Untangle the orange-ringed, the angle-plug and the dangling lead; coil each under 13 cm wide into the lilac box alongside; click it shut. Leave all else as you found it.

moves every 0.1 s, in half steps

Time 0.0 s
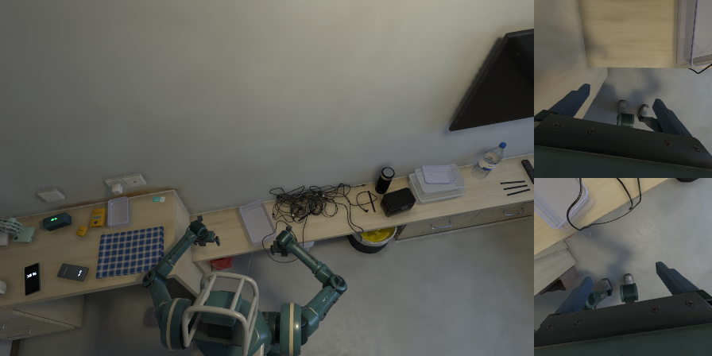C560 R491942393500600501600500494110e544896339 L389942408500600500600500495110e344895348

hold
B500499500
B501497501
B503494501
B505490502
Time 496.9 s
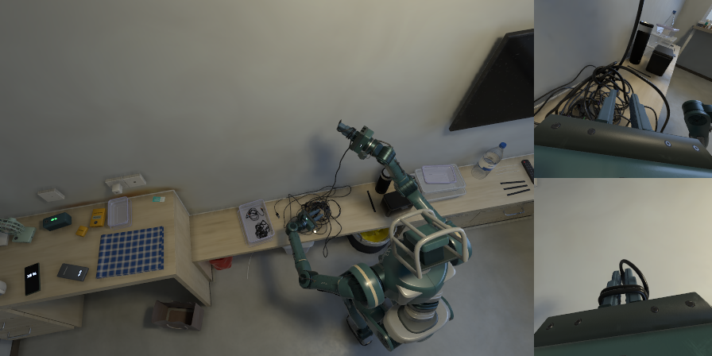C560 R551790474420479556525403499009e631867444 L542969460576531557560500420024e519938358

L510504509
L523510516
L530512520
L530510520
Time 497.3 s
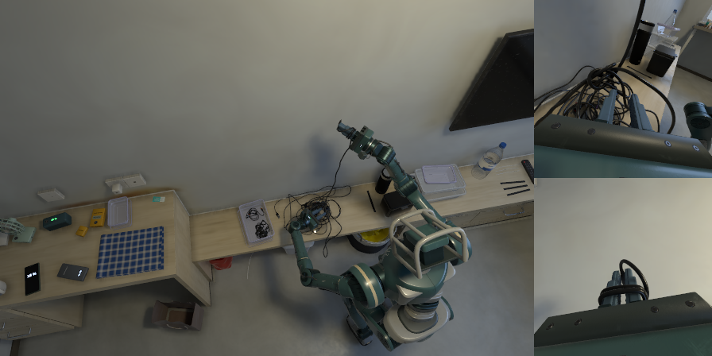C560 R551790474420479556525403499009e631867444 L547971463576531557560500420024e521939360

L528510521
L526510519500500500476
L518506512
hold
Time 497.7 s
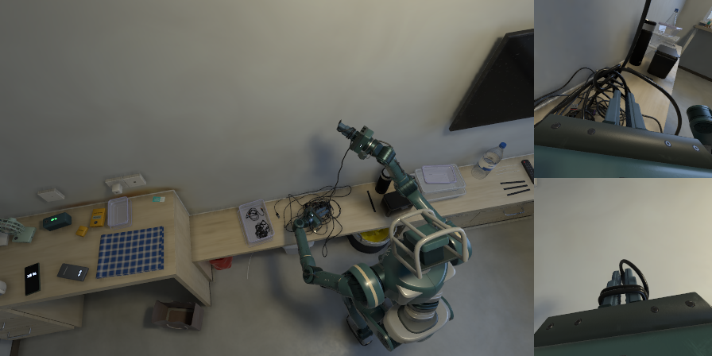C560 R551790474420479556525403499009e631867444 L551973467576531557560500420011e524940363

hold
hold
hold
hold
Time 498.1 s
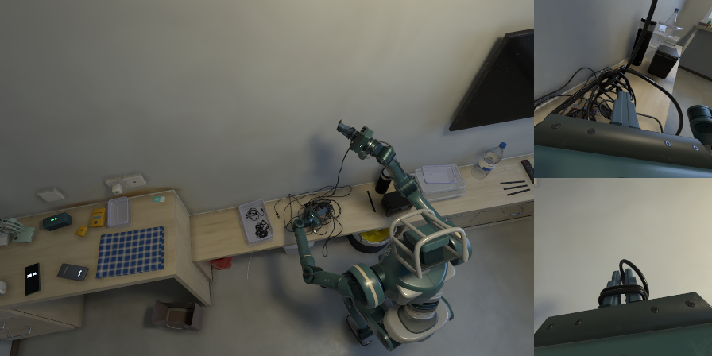C560 R551790474420479556525403499009e631867444 L551973467576531557560500420000e524940363

hold
hold
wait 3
L506496499500500500530e493496494
L513490497
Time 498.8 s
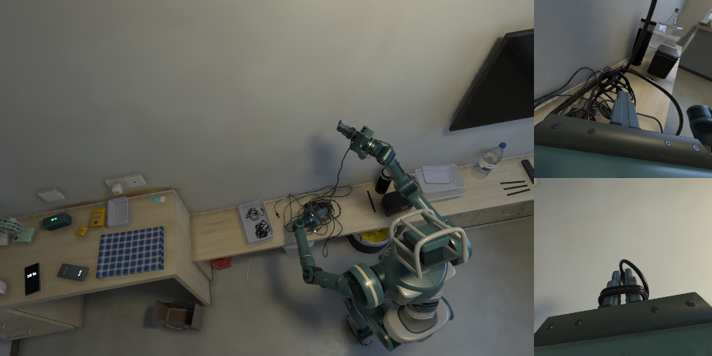C560 R551790474420479556525403499009e631867444 L551973467576531557560500420002e524940363

L515486497
L515488497
L509492498
hold
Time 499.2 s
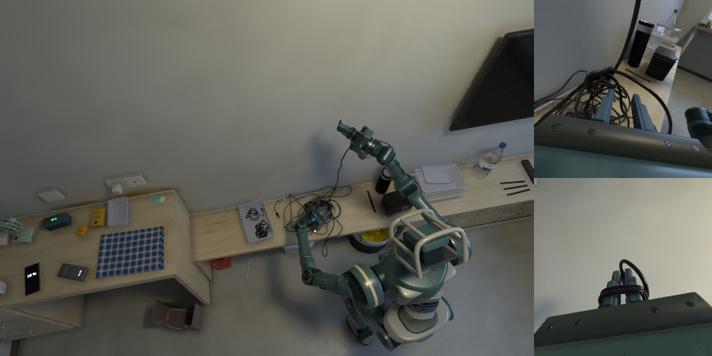C560 R551790474420479556525403499009e631867444 L554970466576531557560500420030e523940361

hold
hold
hold
hold
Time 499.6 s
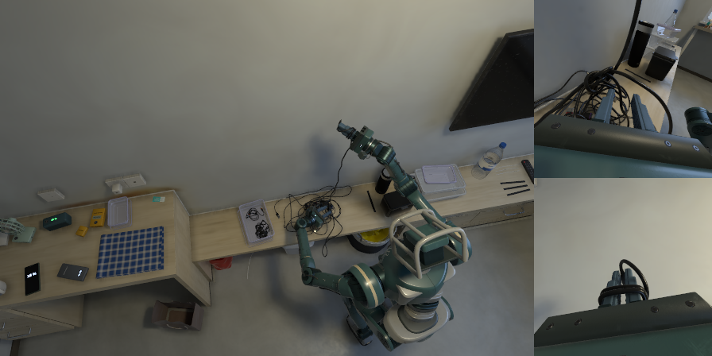C560 R551790474420479556525403499009e631867444 L554970466576531557560500420030e523940361

hold
hold
L500504502491500512500
L497510503482500524500
L493512504476500529500
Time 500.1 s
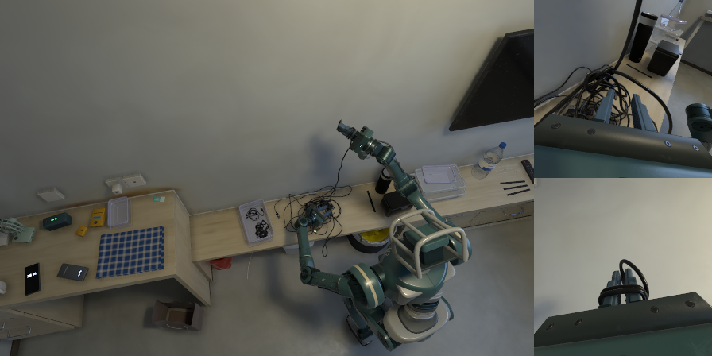C560 R551790474420479556525403499009e631867444 L554971466573541555560500420030e521937362

L491514502476500531500
L491514502476500531500
L493512502478500530500
L494508501487500520500
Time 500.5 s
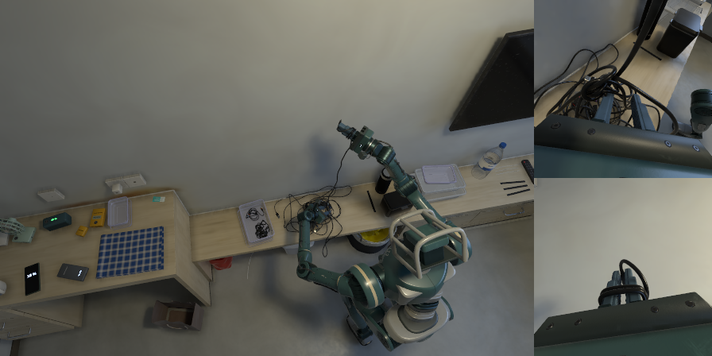C560 R551790474420479556525403499009e631867444 L552974467562564546560499420030e517931367

hold
hold
hold
hold
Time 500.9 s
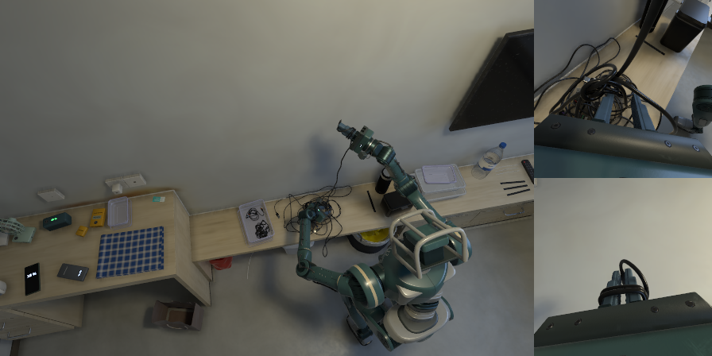C560 R551790474420479556525403499009e631867444 L551974467559567545560500420030e516930367

hold
hold
hold
hold
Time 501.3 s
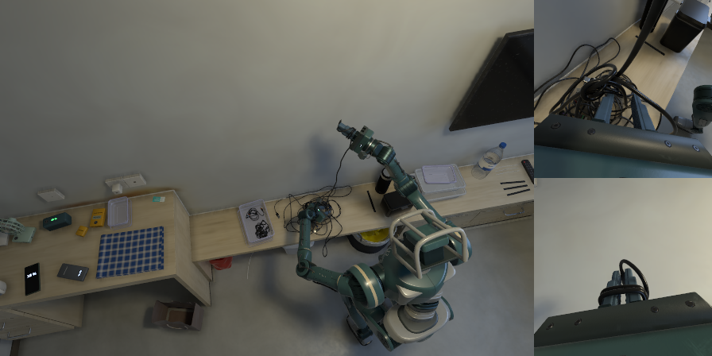C560 R551790474420479556525403499009e631867444 L552974467559567545560500420030e516930367

hold
hold
L504506501
L508512502
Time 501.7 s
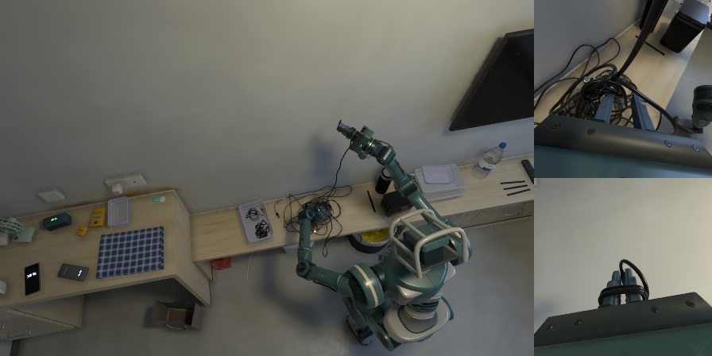C560 R551790474420479556525403499009e631867444 L552974467559567545560500420030e517930368

L512516503
L510514502500500500470
L506510499
hold
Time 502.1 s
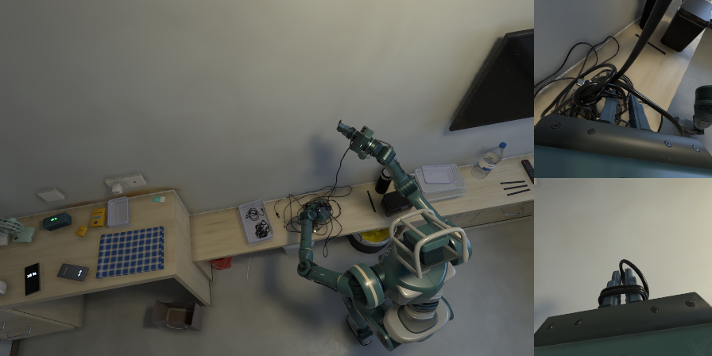C560 R551790474420479556525403499009e631867444 L554977467560567545560500420016e518931368

hold
hold
hold
hold
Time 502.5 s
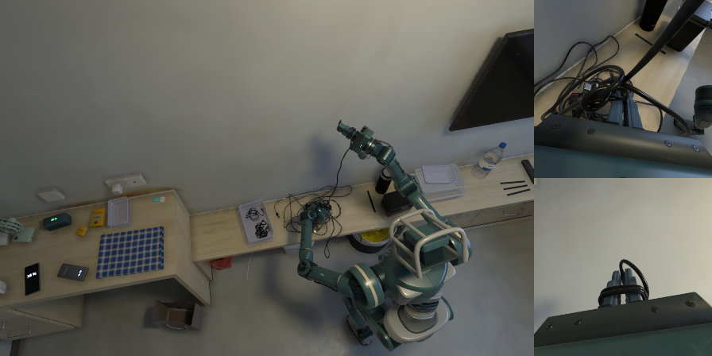C560 R551790474420479556525403499009e631867444 L554977467560567545560500420005e518931368

hold
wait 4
L498496500
R506502501 L488486499
R514506501502500500500 L478474499
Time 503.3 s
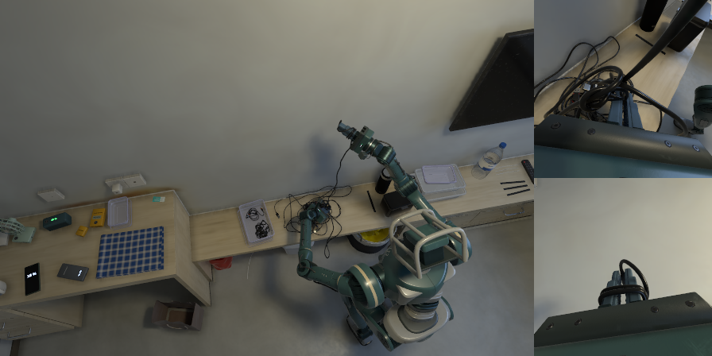C560 R551790474420478556525403499009e631868444 L552976467559567545560500420005e517931368

R517508504501500502500 L471466499
R517508504501500502500 L471462499
R517506504501500502500 L472462497
R520506503 L472462497
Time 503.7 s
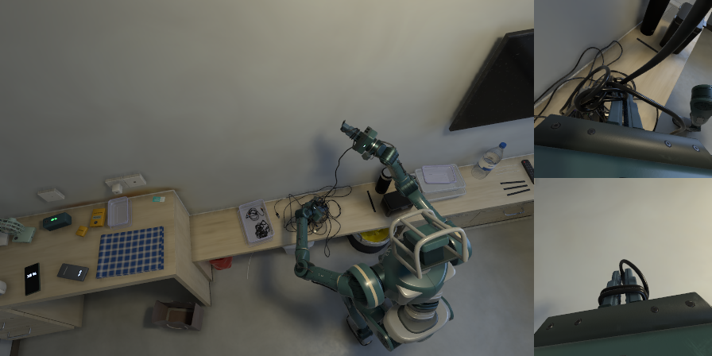C560 R555791475420476555527404498009e633871446 L546968467560567545560500420005e514928367

R520508503501500502500 L471462499e482476500
R518508502 L471460499
R517506504501500502500 L472462497
R517506504 L470462497
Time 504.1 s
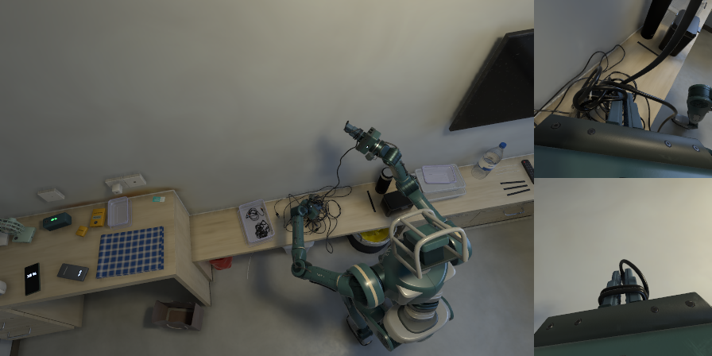C560 R559793476420475555529404497009e636874448 L540960466560567545560500420005e511923366

R519506505501500502500 L471462499
R518508502 L471462499
R518508502501500502500 L471462499
R518506502 L472462497
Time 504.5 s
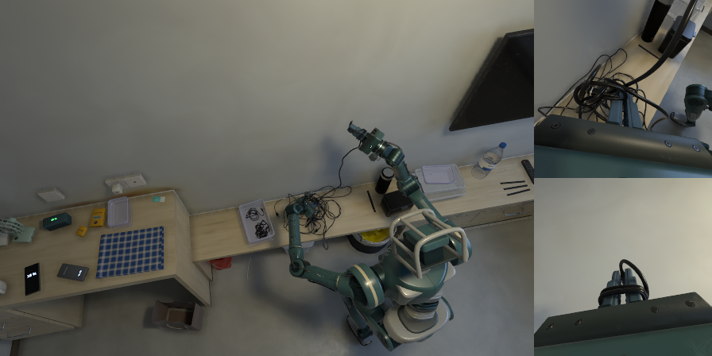C560 R563795476421473555530405496009e638877450 L534953466560567545560500420005e509920366

R520506503 L472462497
R518508502501500502500 L472462497
R518508502 L471462499500500500500
R517506504501502502500 L474464498
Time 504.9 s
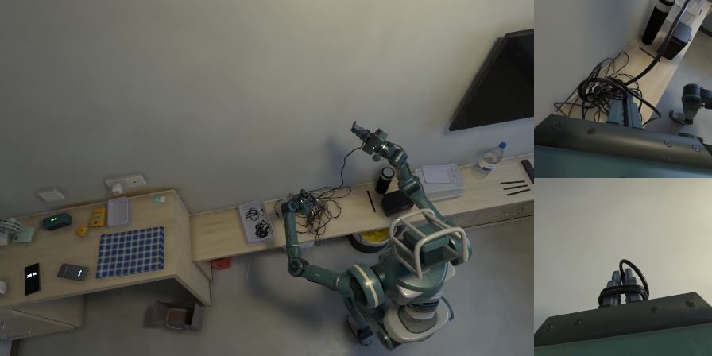C560 R567796477421471555531405495009e640880451 L528945466560567544560500420005e507916367

R512504503 L484478498
L494492499
hold
hold
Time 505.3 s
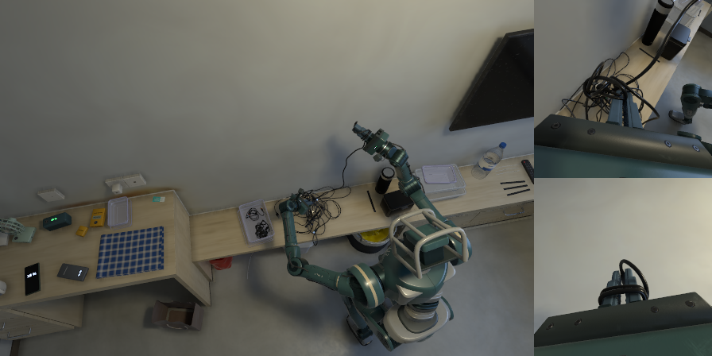C560 R568797477422471555532405495009e641882451 L527943465560567544560500420005e506915367

hold
hold
L500498500
hold
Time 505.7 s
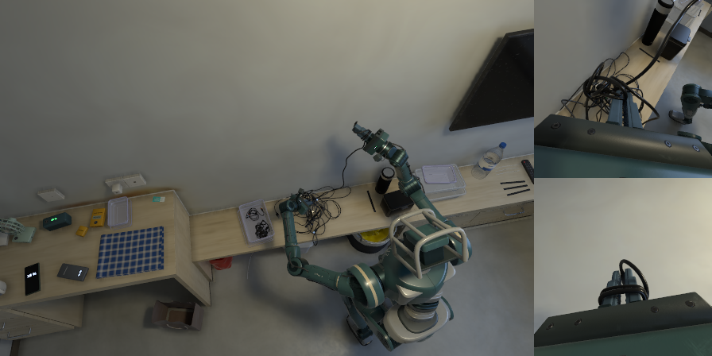C560 R568797477422471555532405495009e641882451 L527943465560567544560500420005e506915367

hold
R530506503506502510500
R562512509512506519500
R577520514512506519500
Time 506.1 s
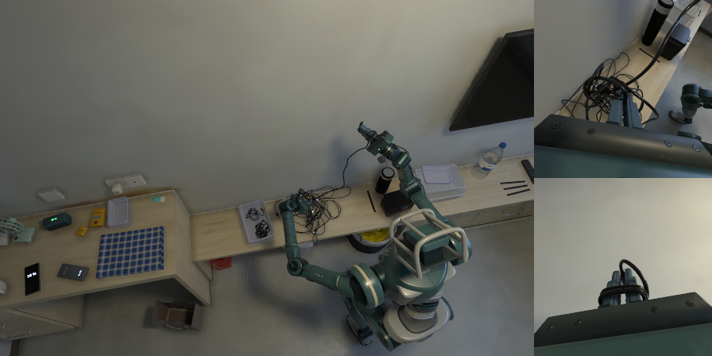C560 R576798478426462555539409489009e644887452 L527943465560567544560500420005e506915367

R575522512509504514500e537568507
R574524510506502510500e540558506
R575526512506502510500e548552505
R575524512506504510500
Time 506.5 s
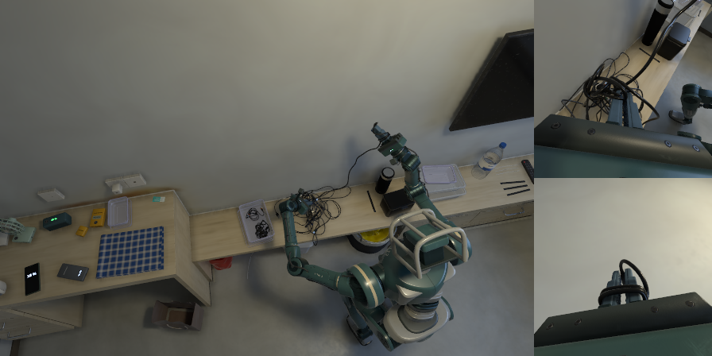C560 R591804481431453555546413484009e653899454 L527943465560567544560500420005e506915367

R573526512506504510500
R571524511504504509500
R575526512504504509500
R573526512504504509500
